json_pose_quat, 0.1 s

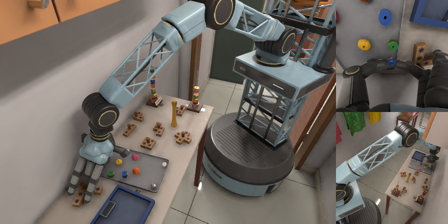R 985 23 708, 21 -8 -97, 78 62 12, 14, tips 0 -20 158, 30 110 168, 0 17 160, -30 110 169. Base. Camera 1022 551 1357, -42 -65 -63, -84 55 -1
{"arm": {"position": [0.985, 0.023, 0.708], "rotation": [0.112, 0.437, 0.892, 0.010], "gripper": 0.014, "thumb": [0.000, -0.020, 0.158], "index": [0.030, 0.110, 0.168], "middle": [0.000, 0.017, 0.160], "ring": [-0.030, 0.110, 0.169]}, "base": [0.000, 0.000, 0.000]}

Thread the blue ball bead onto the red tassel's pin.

{"arm": {"gripper": 0.000, "thumb": [0.000, -0.017, 0.156], "index": [0.030, 0.102, 0.173], "middle": [0.000, 0.011, 0.157], "ring": [-0.030, 0.102, 0.174]}}
